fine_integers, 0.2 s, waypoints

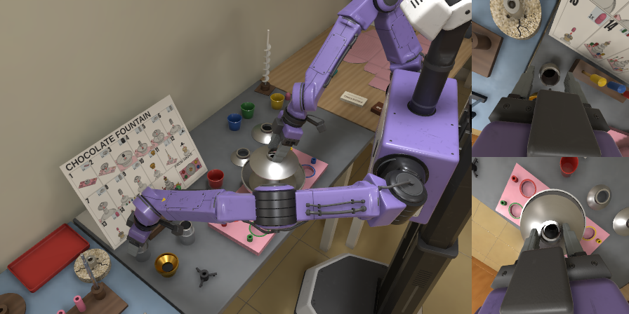R 404 39 205, 30 16 -94, 48 -88 0, 49. L 703 385 73, 34 -1 -94, -3 -100 0, 62. Base. Camera 208 963 1116, 23 -67 -71, -95 -33 0
40406,3905,20514,-29200,-7444,-5084,4924,70271,38515,7282,30913,-436,5390,6222,0,0,0

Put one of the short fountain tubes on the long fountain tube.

40386,3897,17044,-29206,-7318,-5103,3921,70287,38516,6452,30959,-476,5374,2068,90,0,5
